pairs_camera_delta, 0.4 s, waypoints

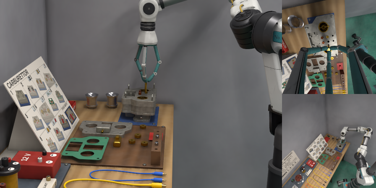R 22 -60 1925, -2 96 28, 72 21 -66, 6, tips 0 -10 198, 8 5 199, -8 5 199. Base. Camera 644, 2 -96 -28

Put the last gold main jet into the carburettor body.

position x=-1 y=+1 z=+7 rotation rx=+0.3 ry=+0.0 rz=+0.1 grip=-6 thumb thumb_x=+0 thumb_y=+11 thumb_z=-4 index index_x=-16 index_y=-9 index_z=-7 middle middle_x=+15 middle_y=-9 middle_z=-7 | base forward=+0 left=+0 turn_left=+0.0
